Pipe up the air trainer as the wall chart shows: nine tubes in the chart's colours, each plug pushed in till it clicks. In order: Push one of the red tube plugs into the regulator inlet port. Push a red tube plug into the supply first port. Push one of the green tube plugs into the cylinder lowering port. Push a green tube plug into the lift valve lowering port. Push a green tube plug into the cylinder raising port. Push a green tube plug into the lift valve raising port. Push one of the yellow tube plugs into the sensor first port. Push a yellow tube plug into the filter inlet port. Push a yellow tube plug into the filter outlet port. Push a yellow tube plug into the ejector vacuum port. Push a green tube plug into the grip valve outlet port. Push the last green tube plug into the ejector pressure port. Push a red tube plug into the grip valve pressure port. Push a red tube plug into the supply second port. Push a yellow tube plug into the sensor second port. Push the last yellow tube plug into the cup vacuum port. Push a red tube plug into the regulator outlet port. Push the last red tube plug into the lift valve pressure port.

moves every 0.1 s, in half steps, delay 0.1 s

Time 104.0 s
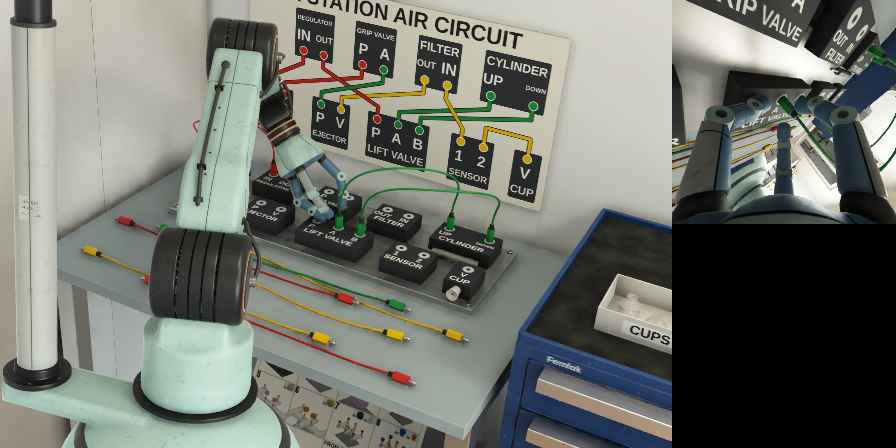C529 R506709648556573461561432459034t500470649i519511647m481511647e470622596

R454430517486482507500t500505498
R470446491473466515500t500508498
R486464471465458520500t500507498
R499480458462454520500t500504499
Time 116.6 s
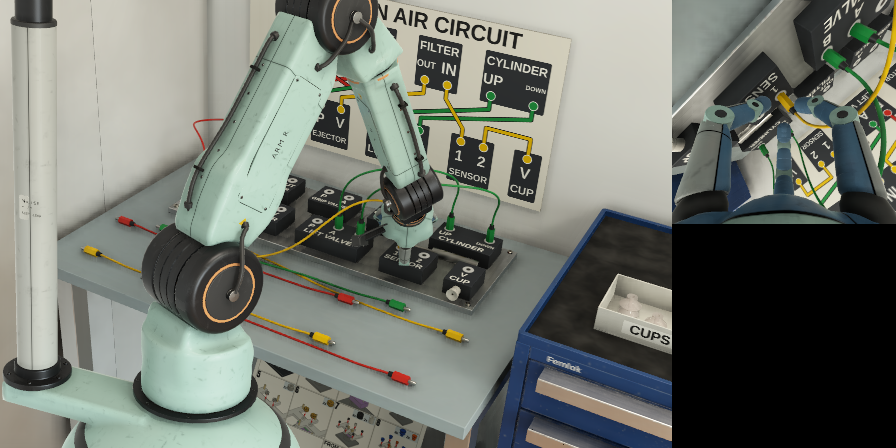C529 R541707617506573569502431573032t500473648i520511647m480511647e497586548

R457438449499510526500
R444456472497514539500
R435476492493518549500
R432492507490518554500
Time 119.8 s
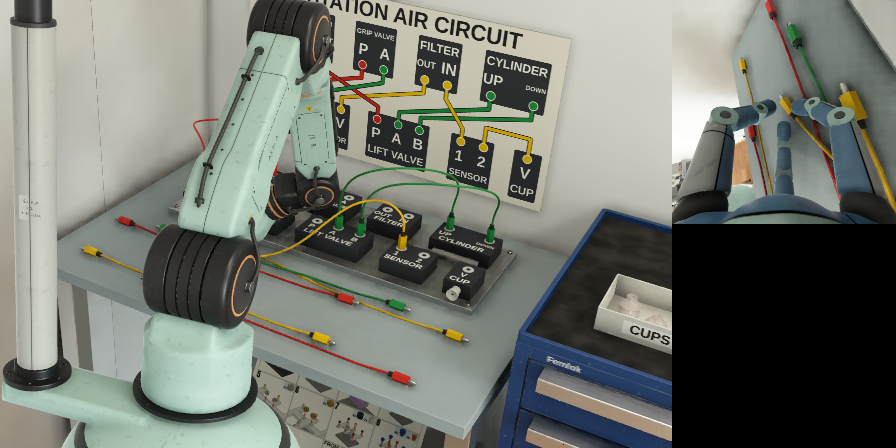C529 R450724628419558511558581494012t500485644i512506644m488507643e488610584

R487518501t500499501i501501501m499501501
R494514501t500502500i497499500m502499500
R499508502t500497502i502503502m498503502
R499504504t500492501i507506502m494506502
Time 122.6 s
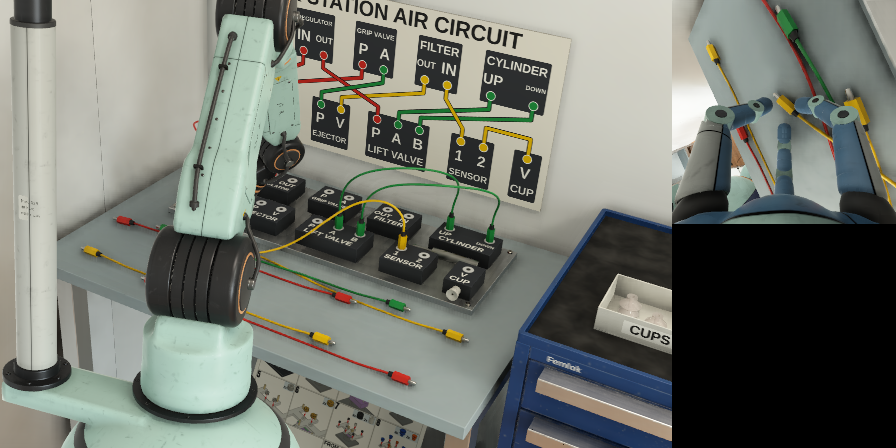C529 R448723629445584504584555497031t500476647i520511647m480512646e477600578

R499518502
R500514500
R503510499
R511506498
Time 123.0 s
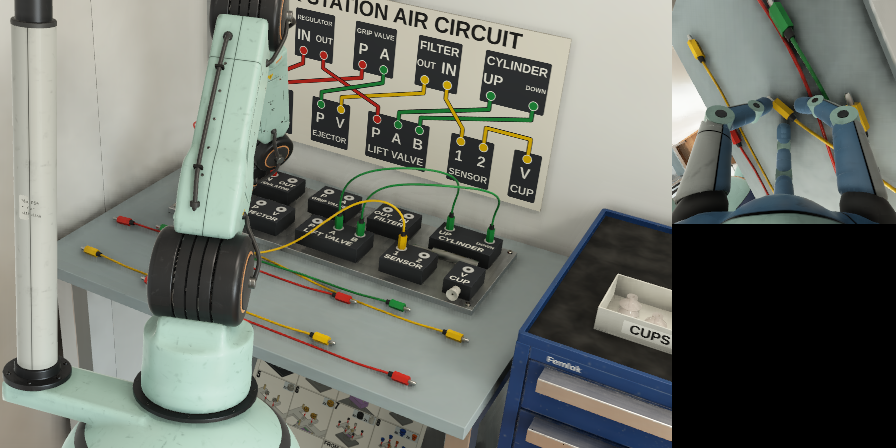C529 R448726629450587503587550498030t500476647i520510646m480511646e475601579

R520504499i500503500m499502501
R526504498i501504501m499503502
R526502498i501505501m498503502
R516492498m498504502
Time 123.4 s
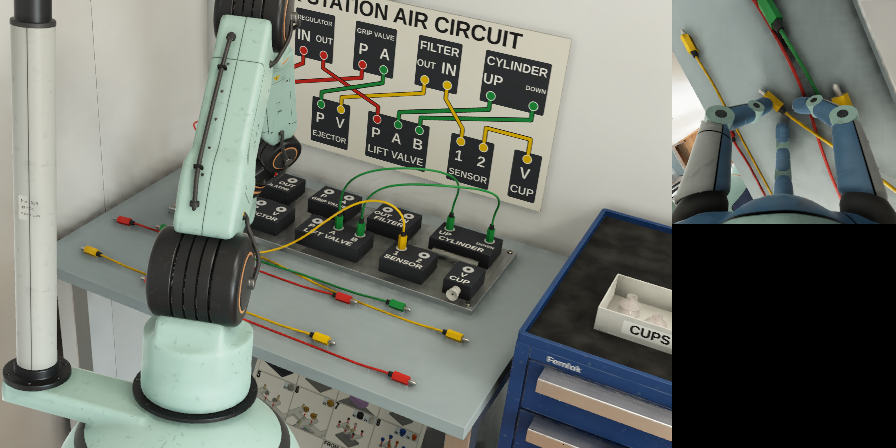C529 R452726629450587503587550498028t500476647i519509646m481509645e476601579

R506484499499500502500t500501500i500503501m499503501
R501484498500500522500t500504498i495497498m505498498
R500488500501500542500t500508497i491493496m510494496
R502494501503500548500t500502499i498498499m503498499
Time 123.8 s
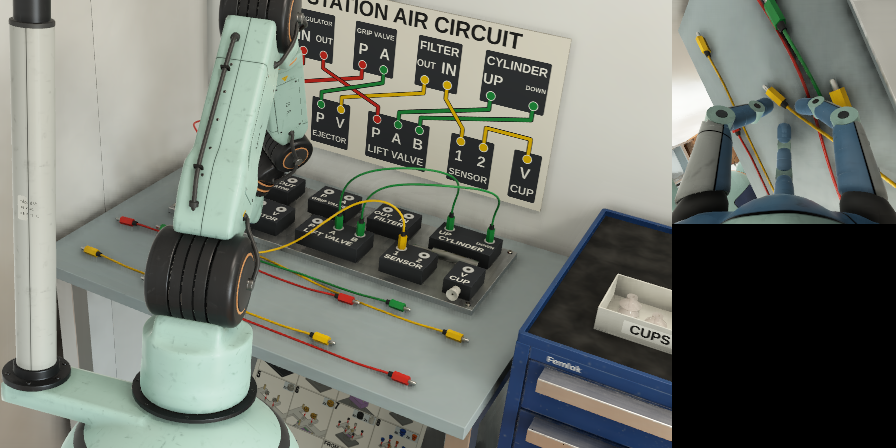C529 R453723629441581503581559497027t500478646i518511646m482511646e479601578

R502498501503500546500t500498501i503501501m497501501
R500502500502500536500t500496502
R499502502501500523500
R500500500501500513500
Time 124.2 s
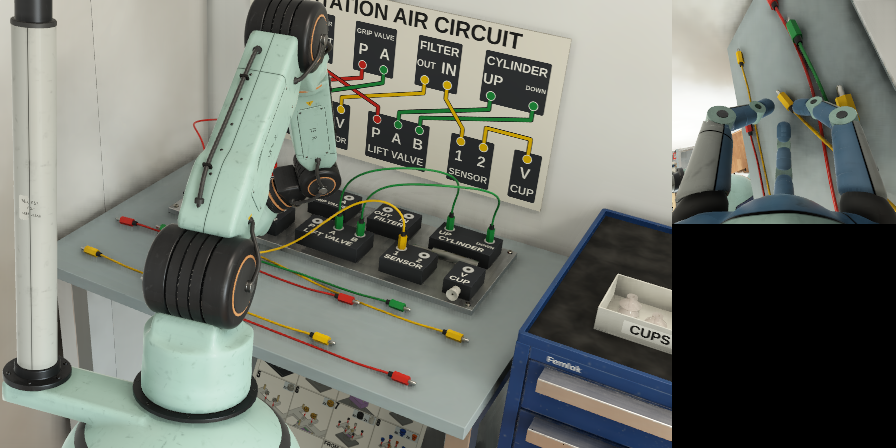C529 R452723629421561504561580499026t500478646i518510646m482510646e487610584

R500500500
hold
hold
R488506499t500502499i498499499m503499499
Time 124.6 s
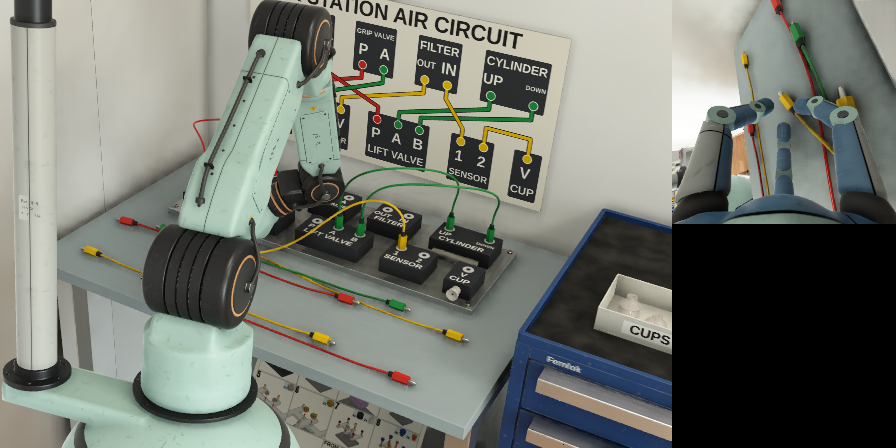C529 R452722629418558504558582499028t500478646i519511646m481511646e489612585

R477510501t500510496i488493494m513493494
R474514502t500503499i496498499m504498499
R480516501t500511495i487492493m513492493
R488514499t500498501i502501502m498501502
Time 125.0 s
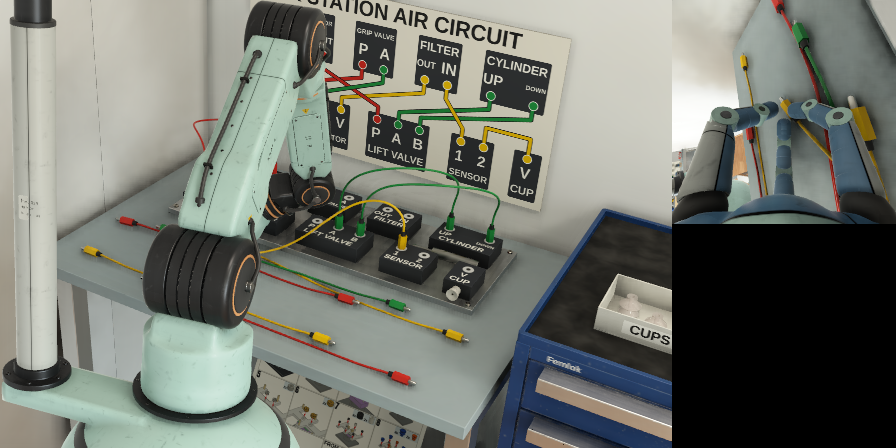C529 R447725629418558504558582499012t500484644i512507643m489507643e487613587

R493510500t500507497i491495496m509495496
R497508501t500511495i484493491m517492490
R498508499t500511495i486494492m515494491
R498506499t500511494i480493487m520493487
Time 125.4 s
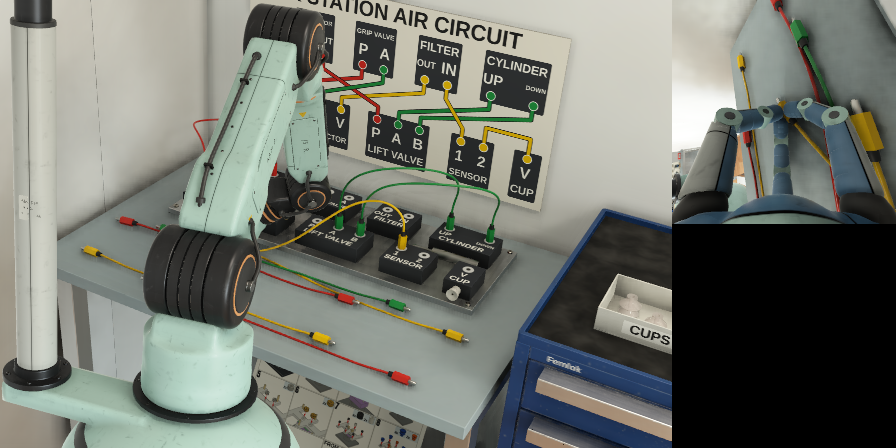C529 R447727629418557504557582499003t500493641i511500642m490500642e487614588

R497506501t500503498i487498493m513498493
Rt500497501i494503498m506503498
Rt500490505i502508503m498508503
Ri503509503m497509503
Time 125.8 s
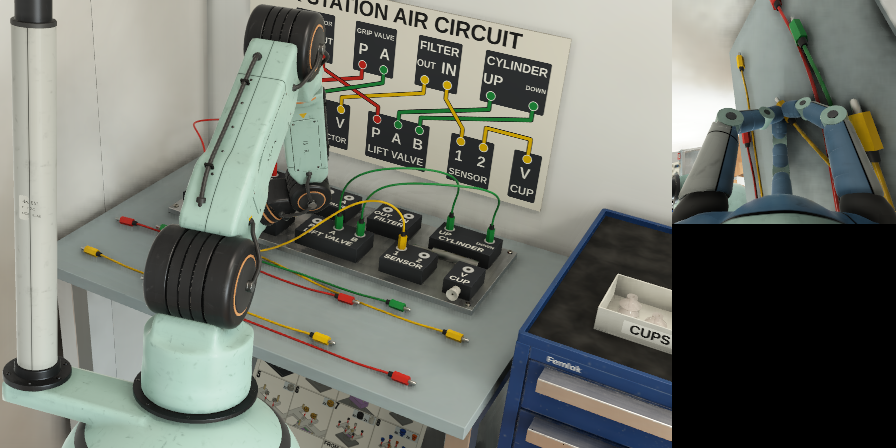C529 R447727629418557504557582499004t500491641i511500642m490499642e487615588

Rm497508503
Rt500507497i490498496m511498496
Rt500518490i479491487m522490486
Rt500522487i474489482m527487481
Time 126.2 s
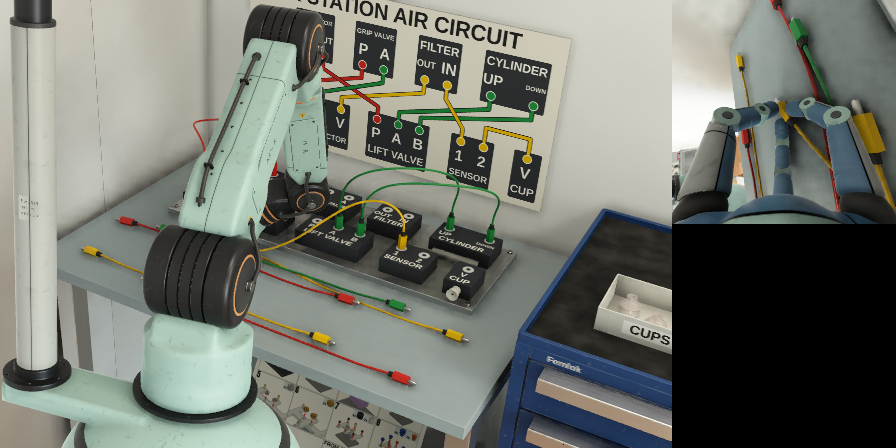C529 R446727629418558504558582499009t500487644i512503643m488504644e487615588

Rt500515491i475490483
Rt500512493
Rm525490482
Rt500512493i474491482
